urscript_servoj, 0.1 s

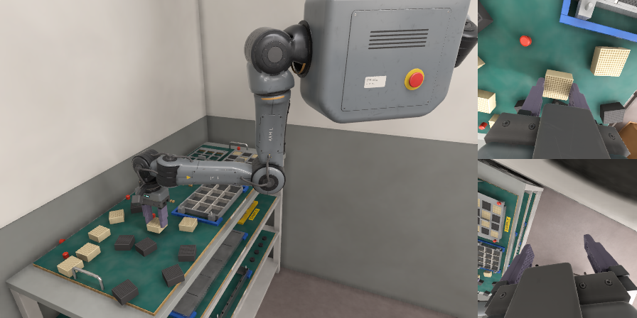R joints 121 22 -123 84 -73 30 149, 560 -173 399, 0 0 -100, 0 -100 0, 94. L joints 2 -6 78 105 -22 -100 -89, 159 583 57, 0 0 -100, -54 -84 0, 46. Torso joints 536. Base. Camera -725 455 656, 90 -15 -41, -18 -98 -3
servoj([2.1115, 0.3824, -2.1416, 1.4722, -1.2730, 0.5296, 2.5954]) # right
rq_move(0) # right
servoj([0.0383, -0.1096, 1.3636, 1.8280, -0.3865, -1.7375, -1.5513]) # left
rq_move(129) # left
set_torso([0.536])
set_base([0.000, 0.000, 0.0000])

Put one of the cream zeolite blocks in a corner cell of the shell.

servoj([0.0607, -0.1264, 1.3485, 1.9069, -0.3866, -1.8110, -1.5458]) # left
rq_move(146) # left
set_base([0.000, 0.000, 0.0005])
